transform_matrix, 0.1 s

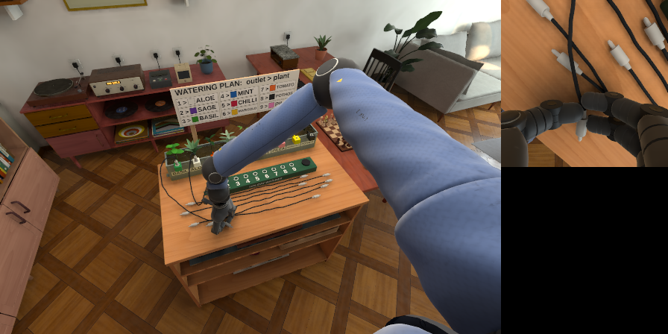R 656 28 23, 9 0 -100, 82 -57 7, 0, tips 0 -13 158, 15 5 159, -15 13 159. Base. Camera 138 -15 920, 68 -10 -73, -14 -99 0
matrix: 0.568 0.818 0.091 0.656 0.822 -0.570 0.001 0.028 0.053 0.074 -0.996 0.023; gripper: 0.000; thumb: 0.000 -0.013 0.158; index: 0.015 0.005 0.159; middle: -0.015 0.013 0.159
base: 0.000 0.000 0.000

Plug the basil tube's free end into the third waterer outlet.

matrix: 0.568 0.818 0.090 0.656 0.821 -0.571 0.001 0.028 0.052 0.074 -0.996 0.023; thumb: 0.000 -0.007 0.155; index: 0.015 0.000 0.156; middle: -0.015 0.007 0.156
